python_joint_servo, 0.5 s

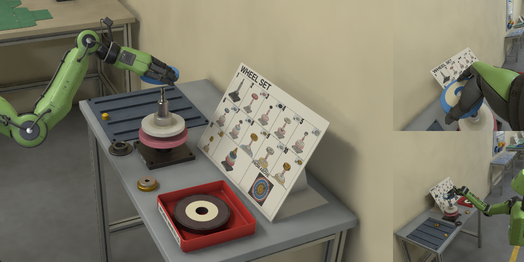R joints 39 37 100 -85 91, 648 -463 266, 78 2 -62, 9 -99 9, 96, tips 14 -10 123, 21 90 128, 3 113 123, -14 110 120. Torso joints 628. Base. Camera -304 -1609 930, 60 62 -50, 73 -69 2
arm.servo_j([0.689, 0.646, 1.737, -1.486, 1.592])
arm.gripper.move(0.096)
arm.move_thumb(0.014, -0.010, 0.123)
arm.move_index(0.021, 0.090, 0.128)
arm.move_middle(0.003, 0.113, 0.123)
arm.move_ring(-0.014, 0.110, 0.120)
torso.move(0.628)
base.move(0.000, 0.000, 0.000)

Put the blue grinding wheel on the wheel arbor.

arm.servo_j([0.535, 0.691, 1.687, -1.322, 1.699])
arm.gripper.move(0.082)
arm.move_thumb(0.013, 0.014, 0.127)
arm.move_index(0.020, 0.090, 0.128)
arm.move_middle(0.005, 0.095, 0.126)
arm.move_ring(-0.011, 0.098, 0.123)
